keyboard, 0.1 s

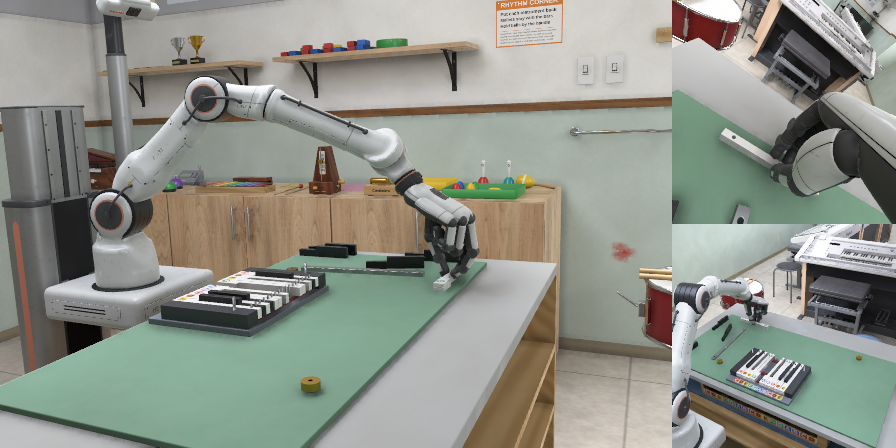R 237 347 1389, 2 100 0, 89 -2 -46, 5, tips 21 53 177, 33 80 178, 8 80 178, -14 58 84, -30 58 75. Base. Camera 387, -1 17 99, 100 4 0

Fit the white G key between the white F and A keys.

> a1 r8 x5 ring -1 1 -1 little 0 0 -2
